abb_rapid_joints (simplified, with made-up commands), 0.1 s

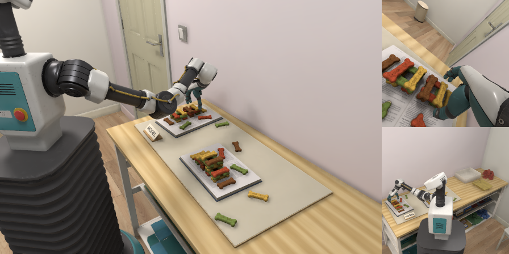R joints 41 42 65 65 -88 -57, 536 -483 72, 0 0 -100, 72 69 0, 79, tips 15 -1 124, 24 94 125, 6 93 125, -10 41 60, -21 39 55. Torso joints 320. Base. Camera -799 -702 734, 85 15 -51, 15 -99 -5
MoveAbsJ [40.8,42.2,64.9,65.4,-87.8,-56.6], v10, fine, tool0;
g_MoveTo 79.3;
Set_thumb [14.9,-0.7,123.9];
Set_index [24.1,93.9,125.2];
Set_middle [5.9,93.3,125.0];
Set_ring [-9.6,40.9,60.0];
Set_little [-21.2,39.3,54.6];
Set_torso [319.8];
Set_base [0.0,0.0,0.0];

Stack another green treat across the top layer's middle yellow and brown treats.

MoveAbsJ [38.6,45.7,69.6,70.5,-91.4,-57.3], v300, fine, tool0;
g_MoveTo 79.2;
Set_thumb [14.9,-0.4,124.0];
Set_index [24.0,94.2,125.1];
Set_middle [5.8,93.9,124.9];
Set_ring [-10.6,41.5,64.1];
Set_little [-21.3,39.3,56.9];
Set_base [0.0,0.1,0.0];
